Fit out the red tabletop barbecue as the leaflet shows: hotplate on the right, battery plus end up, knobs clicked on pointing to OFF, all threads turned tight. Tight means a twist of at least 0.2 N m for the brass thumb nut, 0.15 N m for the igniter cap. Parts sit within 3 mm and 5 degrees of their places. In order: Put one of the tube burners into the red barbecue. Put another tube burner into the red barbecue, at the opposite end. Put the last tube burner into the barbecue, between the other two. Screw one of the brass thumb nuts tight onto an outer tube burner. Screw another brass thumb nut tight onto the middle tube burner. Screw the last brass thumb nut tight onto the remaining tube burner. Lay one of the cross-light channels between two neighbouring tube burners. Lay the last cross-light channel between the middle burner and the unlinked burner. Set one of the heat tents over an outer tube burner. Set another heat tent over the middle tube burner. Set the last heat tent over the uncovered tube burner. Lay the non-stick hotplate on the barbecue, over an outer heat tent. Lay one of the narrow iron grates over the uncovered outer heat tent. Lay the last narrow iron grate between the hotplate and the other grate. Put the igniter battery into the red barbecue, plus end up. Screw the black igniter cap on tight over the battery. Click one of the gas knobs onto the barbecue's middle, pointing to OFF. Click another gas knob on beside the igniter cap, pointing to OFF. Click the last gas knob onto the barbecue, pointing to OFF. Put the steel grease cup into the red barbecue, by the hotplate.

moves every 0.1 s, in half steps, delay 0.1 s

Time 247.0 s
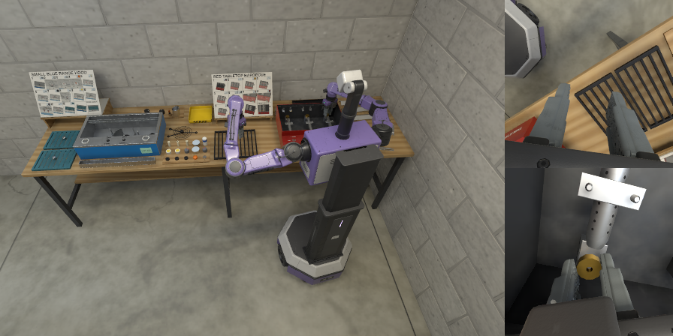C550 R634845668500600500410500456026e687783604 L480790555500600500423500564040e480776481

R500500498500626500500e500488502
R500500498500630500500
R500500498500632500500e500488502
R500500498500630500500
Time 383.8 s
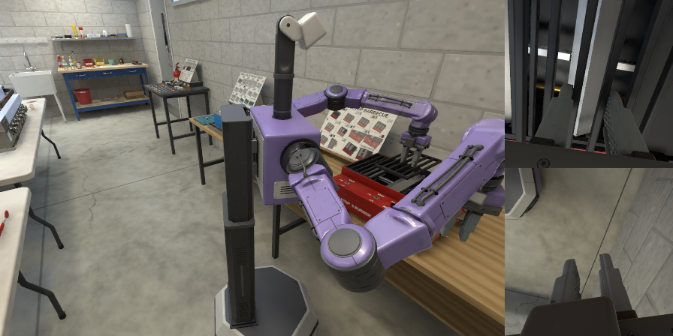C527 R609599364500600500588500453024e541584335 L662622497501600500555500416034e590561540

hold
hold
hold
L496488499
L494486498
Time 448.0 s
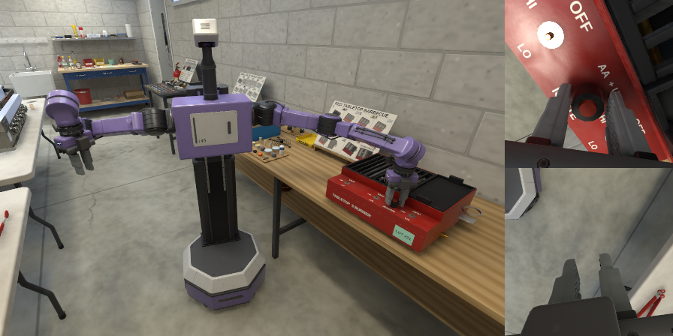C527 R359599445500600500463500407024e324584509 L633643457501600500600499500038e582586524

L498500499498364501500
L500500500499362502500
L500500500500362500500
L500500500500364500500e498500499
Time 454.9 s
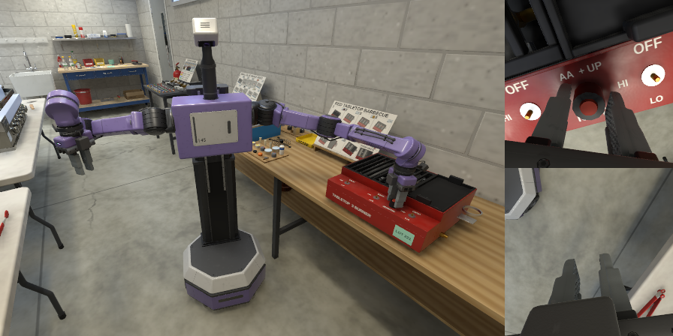C527 R359599445500600500463500407024e324584510 L633643457501600500517500402038e582588524

L500500500498376499500
L500500500500376500500e498498499
L500500500500398500500
L500500500499438502500
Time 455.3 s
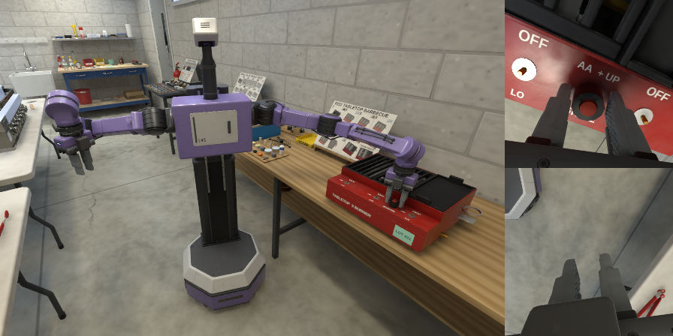C527 R359599445500600500463500407024e324584509 L633643457501600500580499439038e582587524

hold
hold
L500500500500500500500
hold
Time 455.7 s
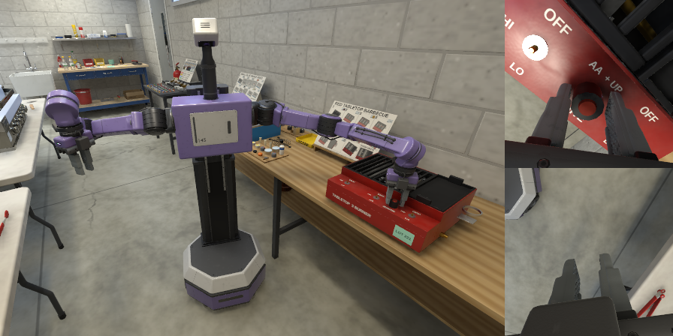C527 R359599445500600500463500407024e324584509 L633643457501600500593499463038e582587524

L500500500500500500481
hold
hold
hold
L502498501500522500500
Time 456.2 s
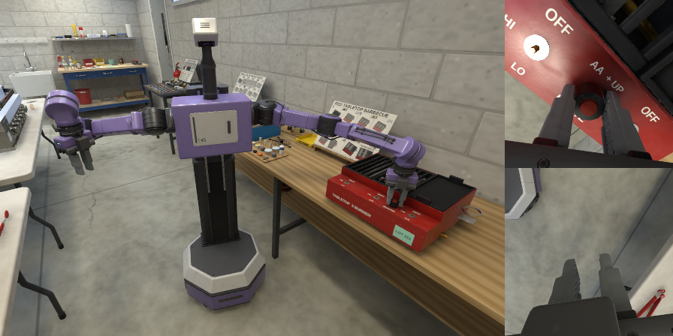C527 R359599445500600500463500407024e324584509 L633643457500600500593500463031e582587524

L502498501500562500500
L502498501500602500500
L502498501501622498500e500508500
L502498501501626498500
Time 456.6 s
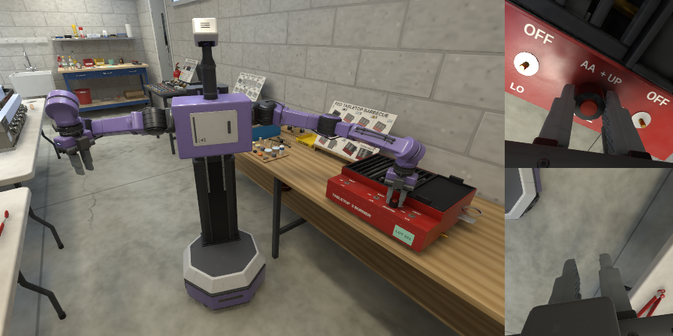C527 R359599445500600500463500407024e324584509 L633643457500600500573500431031e582587524

L502498501501626498500
L502498501501626498500
L502498501501626498500
L502498501501626498500e498510499
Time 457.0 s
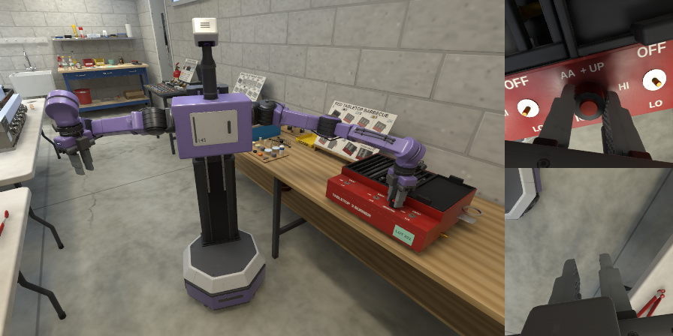C527 R359599445500600500463500407024e324584509 L633643457500600500506500400031e582588523

L501498502501626498500
L501498502501626498500
L501498502501626498500
L501498502501604498500
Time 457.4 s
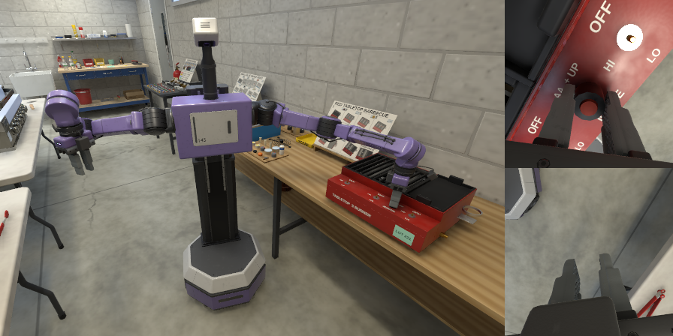C527 R359599445500600500463500407024e324584510 L633643456500600500435500424031e581589523

L501498502501564498500
hold
hold
hold
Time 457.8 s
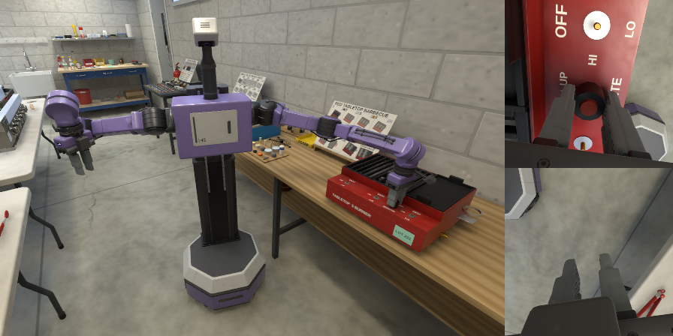C527 R359599445500600500463500407024e324584510 L633643456500600500412500452031e581589523

L501498502501500498510
L501498502501500498507
hold
hold
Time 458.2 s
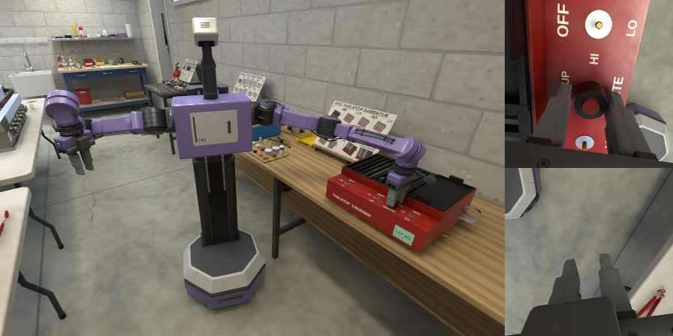C527 R359598445500600500463500407024e324584509 L633643457501600500412500452038e581589524

L500498500
L500484500
L497464503
L486434513500494500500e511488526
L472414525500488500500
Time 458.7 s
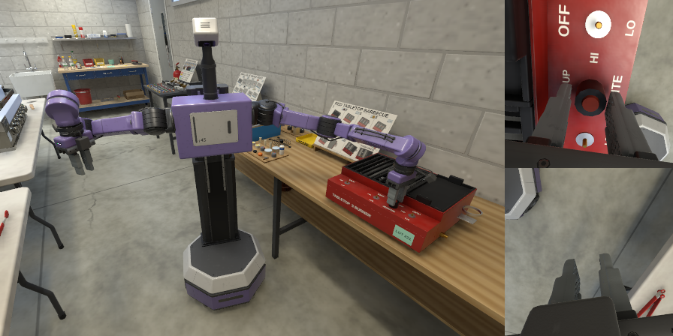C527 R359599445500600500463500407024e324584509 L633640457501600500412501452038e582588524

L449410546500480500500
L430420563499472502500
L413438579501466502500
L407448585501464502500
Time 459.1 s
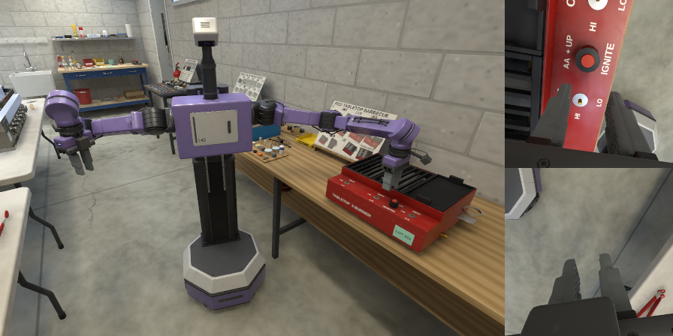C527 R359599445500600500463500407024e324584509 L626626463502600499417501444038e586584537

L404454587501464502500
L405454585501464502500
L403454584501462504500
L405454585503462505500
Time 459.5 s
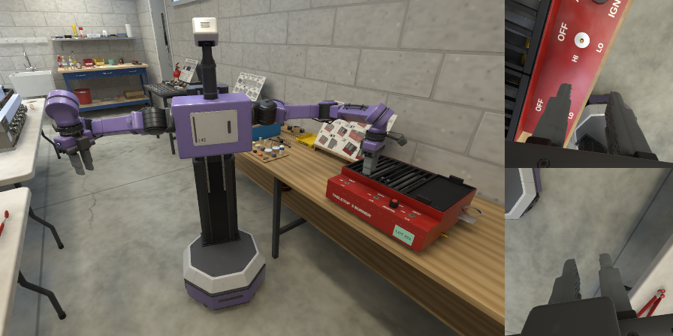C527 R359599445500600500463500407024e324584509 L610617477502600499431501428038e587579557

L405454585501462504500
L407456584501464502500e474474582
L414462575501466502500
L427470564503472503500
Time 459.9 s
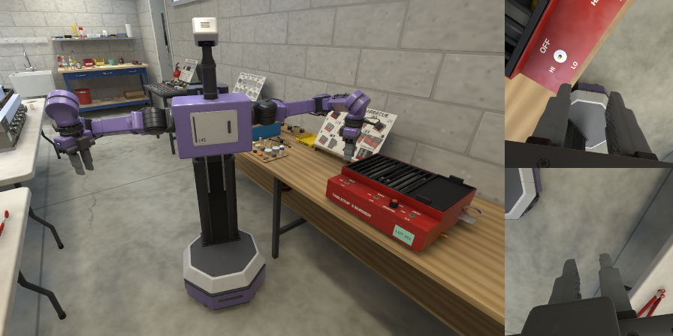C527 R359599445500600500463500407024e324584509 L593609492502600499449500414038e584575573

L452488542503480503500
L474504524
L491512508501496502500
hold
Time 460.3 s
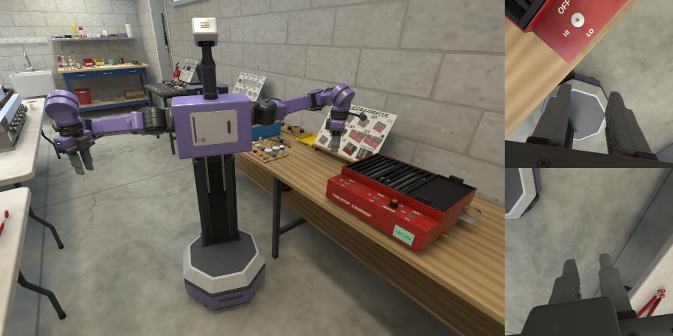C527 R359599445500600500463500407024e324584509 L583606500502600500461500408038e580572582

hold
hold
hold
B496500502
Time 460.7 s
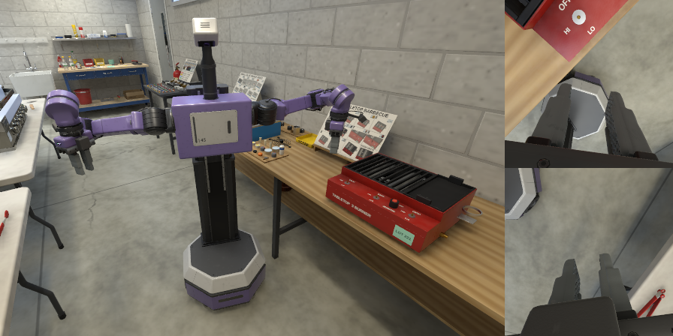C527 R359599445500600500463500407024e324584509 L583607501501600500461500408038e580572582

B488500505
B477500510
B468500514
L498496508 B459499518
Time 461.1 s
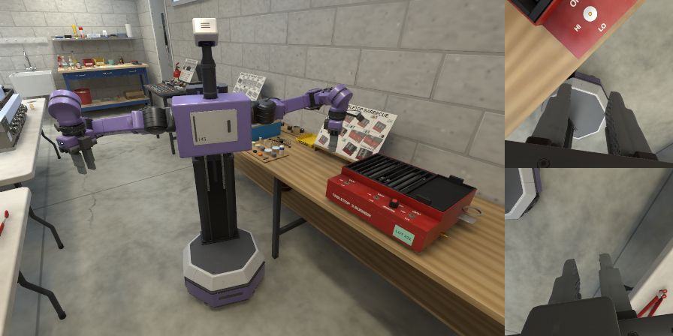C527 R360599448500600500464500407024e323584512 L583607508501600500463501407038e579572588

B451499521
B444499524
B438499526
R499498502 L499498504 B433498530
